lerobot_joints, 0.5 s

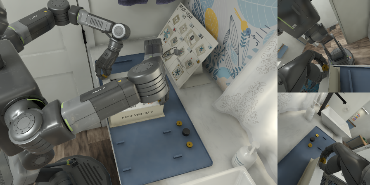R joints 105 17 -119 74 99 -107 162, 503 -201 112, 0 -1 -100, -38 -93 1, 15, tips 15 33 124, 24 60 125, 6 66 126, -10 43 56, -22 42 51. L joints 94 22 -98 83 129 -96 -110, 385 73 111, -1 0 -100, 98 17 -1, 15, tips 11 -33 123, 25 -63 125, 6 -63 125, -10 -43 56, -22 -42 51. Torso joints 347. Base. Camera 38 -630 822, 42 53 -74, 80 -61 2
{"right_j1.pos": 105.1, "right_j2.pos": 17.5, "right_j3.pos": -118.9, "right_j4.pos": 74.0, "right_j5.pos": 99.4, "right_j6.pos": -106.8, "right_j7.pos": 161.9, "right_grip.pos": 15, "right_thumb_x.pos": 15.5, "right_thumb_y.pos": 33.2, "right_thumb_z.pos": 123.6, "right_index_x.pos": 24.0, "right_index_y.pos": 60.3, "right_index_z.pos": 124.6, "right_middle_x.pos": 6.0, "right_middle_y.pos": 65.5, "right_middle_z.pos": 126.3, "right_ring_x.pos": -9.9, "right_ring_y.pos": 42.6, "right_ring_z.pos": 56.0, "right_little_x.pos": -21.9, "right_little_y.pos": 41.7, "right_little_z.pos": 50.9, "left_j1.pos": 93.6, "left_j2.pos": 22.4, "left_j3.pos": -98.3, "left_j4.pos": 83.3, "left_j5.pos": 128.8, "left_j6.pos": -96.0, "left_j7.pos": -109.8, "left_grip.pos": 15, "left_thumb_x.pos": 10.5, "left_thumb_y.pos": -33.1, "left_thumb_z.pos": 123.1, "left_index_x.pos": 25.1, "left_index_y.pos": -62.9, "left_index_z.pos": 124.9, "left_middle_x.pos": 6.4, "left_middle_y.pos": -63.0, "left_middle_z.pos": 124.7, "left_ring_x.pos": -10.1, "left_ring_y.pos": -43.4, "left_ring_z.pos": 55.6, "left_little_x.pos": -21.8, "left_little_y.pos": -42.0, "left_little_z.pos": 51.1, "t1.pos": 346.6, "forward.pos": 0.0, "left.pos": 0.0, "turn_left.pos": 0.0}

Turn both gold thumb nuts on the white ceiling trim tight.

{"right_j1.pos": 105.1, "right_j2.pos": 17.4, "right_j3.pos": -118.8, "right_j4.pos": 73.8, "right_j5.pos": 99.6, "right_j6.pos": -106.9, "right_j7.pos": 162.0, "right_grip.pos": 0, "right_thumb_x.pos": 21.0, "right_thumb_y.pos": 50.1, "right_thumb_z.pos": 117.8, "right_index_x.pos": 21.8, "right_index_y.pos": 53.2, "right_index_z.pos": 121.9, "right_middle_x.pos": 5.0, "right_middle_y.pos": 49.5, "right_middle_z.pos": 119.3, "right_ring_x.pos": -10.0, "right_ring_y.pos": 42.8, "right_ring_z.pos": 55.9, "right_little_x.pos": -21.4, "right_little_y.pos": 41.3, "right_little_z.pos": 51.2, "left_j1.pos": 93.4, "left_j2.pos": 19.4, "left_j3.pos": -97.8, "left_j4.pos": 81.9, "left_j5.pos": 126.0, "left_j6.pos": -101.5, "left_j7.pos": -118.1, "left_grip.pos": 1, "left_thumb_x.pos": 11.4, "left_thumb_y.pos": -49.1, "left_thumb_z.pos": 118.1, "left_index_x.pos": 22.1, "left_index_y.pos": -52.9, "left_index_z.pos": 121.1, "left_middle_x.pos": 6.4, "left_middle_y.pos": -56.3, "left_middle_z.pos": 121.9, "left_ring_x.pos": -10.1, "left_ring_y.pos": -43.0, "left_ring_z.pos": 55.5, "left_little_x.pos": -21.1, "left_little_y.pos": -41.2, "left_little_z.pos": 51.8, "t1.pos": 346.7, "forward.pos": 0.0, "left.pos": 0.2, "turn_left.pos": 0.0}
